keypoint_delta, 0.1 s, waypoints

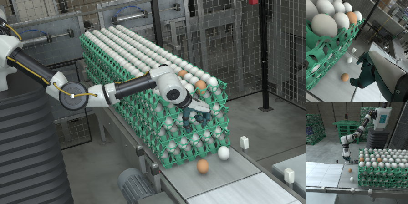R 65 698 1365, -5 99 12, 87 -1 49, 34, tips 15 13 124, 15 80 125, 6 44 74, -10 40 66, -21 39 59. Camera 1516, -5 39 92, 99 13 0

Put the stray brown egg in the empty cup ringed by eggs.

R507509498502500501502499500t500500500i500500500m500500500r500500500l500500500
